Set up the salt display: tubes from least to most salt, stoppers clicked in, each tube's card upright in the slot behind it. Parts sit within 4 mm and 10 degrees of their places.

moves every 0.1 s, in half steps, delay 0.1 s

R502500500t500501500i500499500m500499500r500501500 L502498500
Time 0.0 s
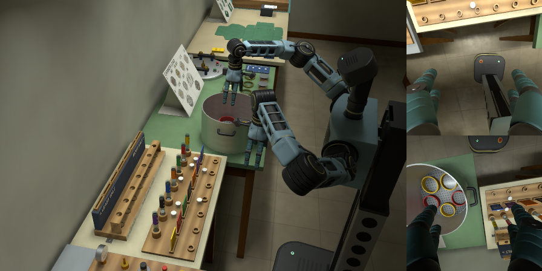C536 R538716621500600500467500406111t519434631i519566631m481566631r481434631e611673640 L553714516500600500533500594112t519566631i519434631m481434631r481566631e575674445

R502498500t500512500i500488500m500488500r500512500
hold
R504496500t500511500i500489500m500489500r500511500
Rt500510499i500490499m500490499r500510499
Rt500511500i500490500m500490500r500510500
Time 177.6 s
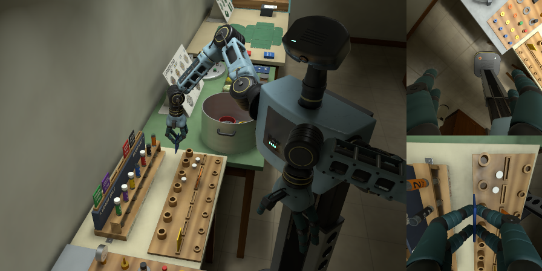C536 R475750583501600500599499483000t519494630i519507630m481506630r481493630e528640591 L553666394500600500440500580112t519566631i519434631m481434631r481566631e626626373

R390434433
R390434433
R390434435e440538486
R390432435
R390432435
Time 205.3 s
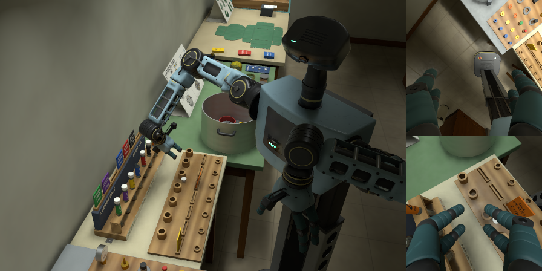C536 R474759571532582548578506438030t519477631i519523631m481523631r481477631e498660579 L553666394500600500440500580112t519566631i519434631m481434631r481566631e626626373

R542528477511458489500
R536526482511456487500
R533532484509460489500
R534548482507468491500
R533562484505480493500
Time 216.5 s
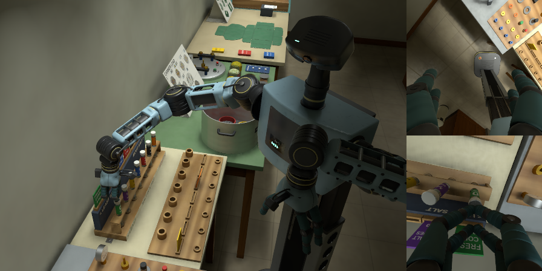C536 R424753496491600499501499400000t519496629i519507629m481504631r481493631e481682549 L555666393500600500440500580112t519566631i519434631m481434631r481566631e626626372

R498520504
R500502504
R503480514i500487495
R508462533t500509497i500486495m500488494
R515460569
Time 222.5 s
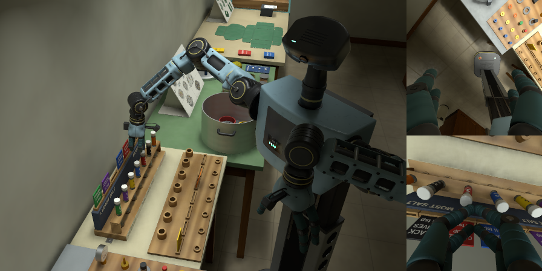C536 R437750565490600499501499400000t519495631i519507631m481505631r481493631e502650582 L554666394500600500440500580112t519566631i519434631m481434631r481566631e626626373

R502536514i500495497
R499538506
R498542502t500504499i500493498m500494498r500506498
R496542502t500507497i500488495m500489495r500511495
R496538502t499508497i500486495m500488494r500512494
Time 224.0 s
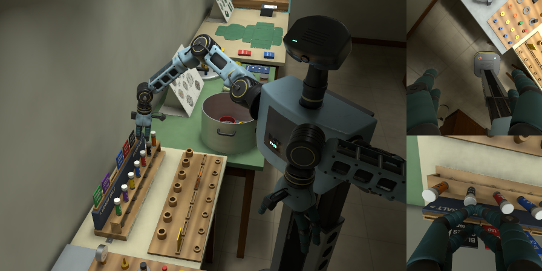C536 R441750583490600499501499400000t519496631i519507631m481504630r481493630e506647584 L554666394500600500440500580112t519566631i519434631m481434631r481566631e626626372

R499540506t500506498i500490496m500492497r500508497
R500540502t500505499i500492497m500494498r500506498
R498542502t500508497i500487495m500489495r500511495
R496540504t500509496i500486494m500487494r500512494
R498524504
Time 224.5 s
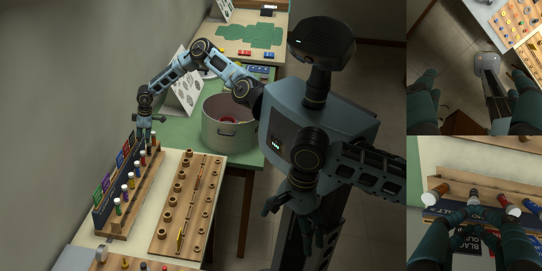C536 R441752584491600500501500400000t519496630i519507630m481505631r481493631e504650583 L556667392499600501440499580112t519566631i519434631m481434631r481566631e626626372

R500502504
R504482516
R508462533
R515460569i500485494
R524474592r500512494
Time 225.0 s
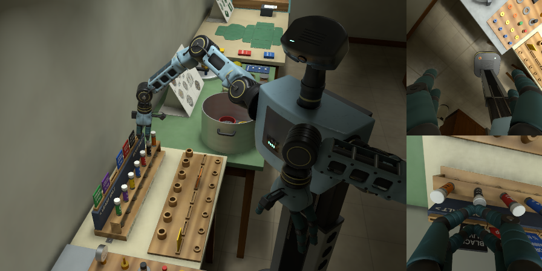C536 R441749590491600500501500400000t519496631i519507631m481504631r481493631e507646584 L553666394500600500440500580112t519566631i519434631m481434631r481566631e626626373

R523500586
R515522563
R506536534
R500542516
R499540506t500506497i500489495m500492496r500508496
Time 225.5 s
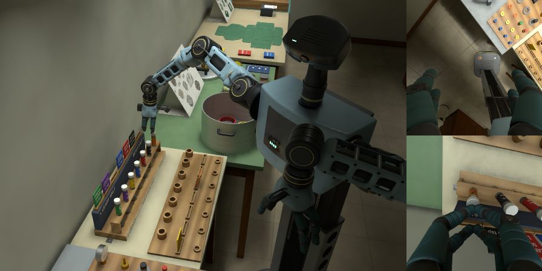C536 R444752602490600499501499400000t519496631i519507631m481504631r481493631e507649585 L553666394500600500440500580112t519566631i519434631m481434631r481566631e626626372

R500542500t500505498i500492496m500494497r500506497
R498542500t500508497i500488495m500489495r500511495
R496538502t500509496i500486494m500488493r500513494
R496524502t500508497m500488494
R500506502
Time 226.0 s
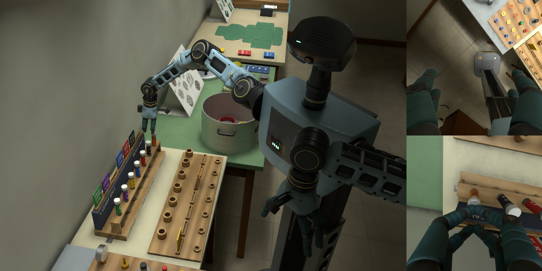C536 R444752602491600500501500400000t519496630i519507630m481504631r481493631e505652584 L555667392500600500440500580112t519566631i519434631m481434631r481566631e625626373

R500488500e521480510
R502472500
R504470500
Rm500488494r500512494
hold
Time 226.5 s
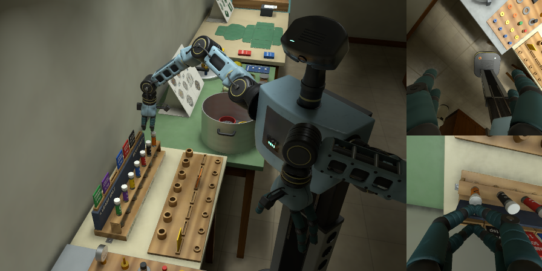C536 R444749603491600500501500400000t519496631i519507631m481504631r481493631e508648585 L553666394500600500440500580112t519566631i519434631m481434631r481566631e626626373

R504494496
hold
R500500500
hold
Rt500504499i500494498m500496498r500504498
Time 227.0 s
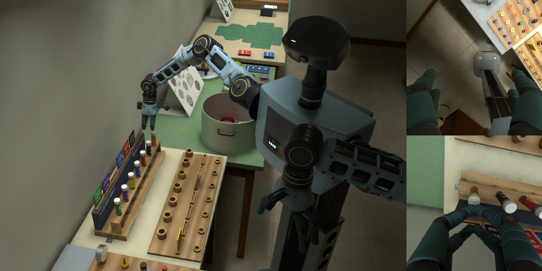C536 R444749602490600500501500400000t519496631i519507631m481504631r481493631e508648585 L553666394500600500440500580112t519566631i519434631m481434631r481566631e626626373

Rt500503499m500497498r500503498
Rt500503499i500495498
Rt500503498
R502496500t500502498
R504478496t500499499i500498498m500500499r500501499
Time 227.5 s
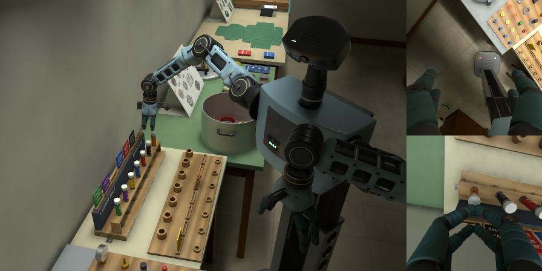C536 R444749602490600500501500400000t519495631i519508631m481505630r481492630e508648585 L553666394500600500440500580112t519566631i519434631m481434631r481566631e626626373

R509458487500498500500t500493500i500504499m500506500r500496500
R516452466502490500500t500490500i500509500m500510501r500492501
R524462441502482500500m500509501
R533482410502470498500
R540502387502464498500i500502500r500498500e514472498
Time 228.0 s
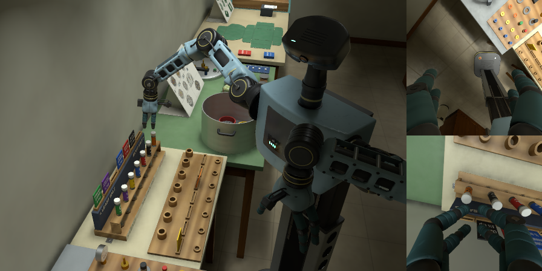C536 R447741594491600500510501400014t519485631i519515631m481514631r481485631e513640586 L554666394500600500440500580112t519566631i519434631m481434631r481566631e626626372

R545514372500460498500
R546518368500458498500
R548520366500456496500t500501500i500499500m500499500r500501500
R550520366502456496500
R550520364502458498500
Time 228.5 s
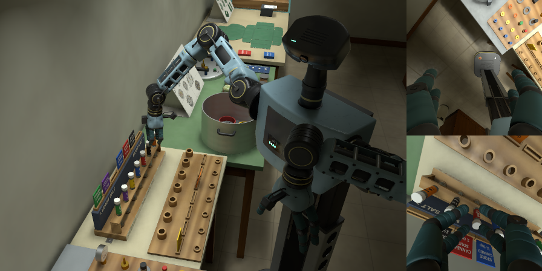C536 R455745569492600499536502407014t519485631i519515631m481515631r481485631e513637585 L553666394500600500440500580112t519566631i519434631m481434631r481566631e625626372

R550520364500458498500
R548520366500458498500e469534493
R548520366500458496500e468550497
R548520366502458498500
R548520366502458498500
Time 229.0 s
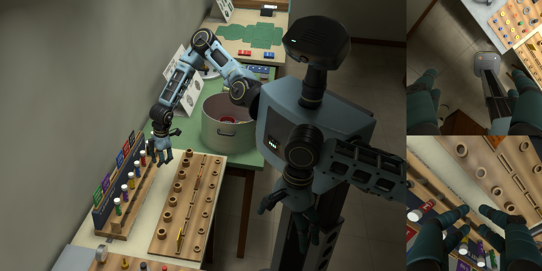C536 R466750538495600499566502425013t519485631i519515631m481514631r481485631e505644583 L553666394500600500440500580112t519566631i519434631m481434631r481566631e626626372

R548520366502458498500
R546520366500458498500
R546518366500458498500
R548518366500458498500
R548518366502458498500
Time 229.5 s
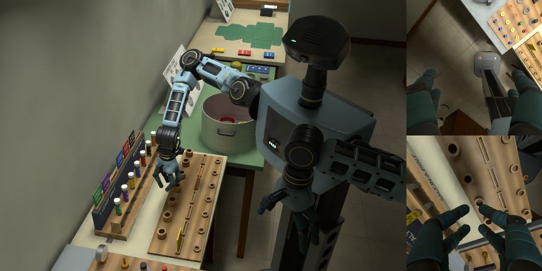C536 R475754509498600499586502448013t519485631i519515631m481514631r481485631e494664576 L553666394500600500440500580112t519566631i519434631m481434631r481566631e626626372

R548520366502458498500
R548520368502458498500
R547522374502458498500
R541532391500464498500
R533546412500472500500
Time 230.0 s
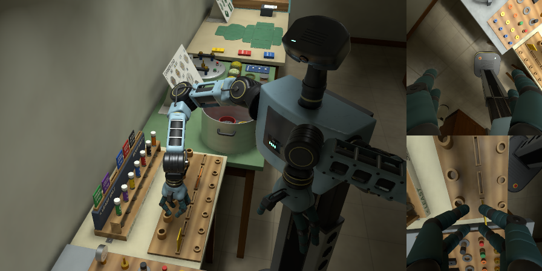C536 R484759482500600500597500476013t519485631i519515631m481514631r481485631e488688557 L553667393500600500440500580112t519566631i519434631m481434631r481566631e626626372

R522556443500482500500
R513560470
R507544491
R504524500498500500500
hold
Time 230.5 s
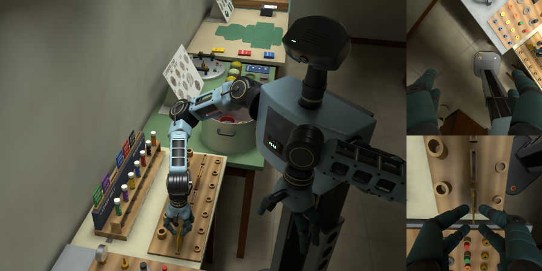C536 R486769475500600501599500484013t519485631i519515631m481514631r481485631e488696549 L554667393500600500440500580112t519566631i519434631m481434631r481566631e626626372

hold
hold
R500514502
R498532504
R498546504
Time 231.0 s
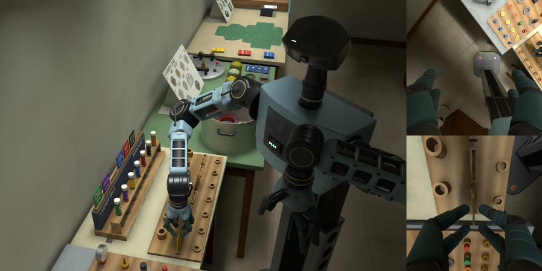C536 R486772475500600500599500484013t519485631i519515631m481514631r481485631e489697549 L554667393500600500440500580112t519566631i519434631m481434631r481566631e626626372

R500548504
R500536502
R500522502t500504500i500495500m500495500r500505500
R502512502
Rt500504500m500495500
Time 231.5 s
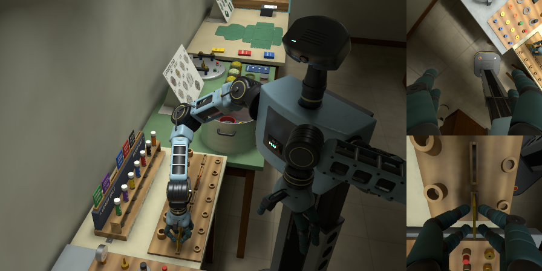C536 R486779475500600500599500484009t519487631i519513631m481513631r481487631e490699548 L554667393500600500440500580112t519566631i519434631m481434631r481566631e626626372

Rt500504500i500495500m500495500r500505500
R502498502t500504500i500495500m500495500r500505500
R500480502t500504500i500495500m500497500r500502500
R496456504t500506497i500490495m500489494r500510495e487478509
R482430516t500519489i500470480m500469479r500530480
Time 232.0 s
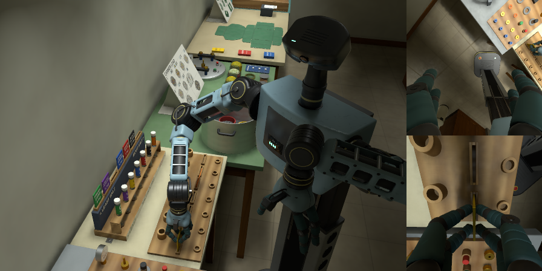C536 R486778475500600500599500484001t519491631i519508632m481509632r481491632e490699548 L554667393500600500440500580112t519566631i519434631m481434631r481566631e626626372

R463414532t500530478i500457461m500456460r500543461
R439412553t500532475i500456455m500455454r500545455
R423416569
R412422576500502498500m500456455
R408426578t499530477
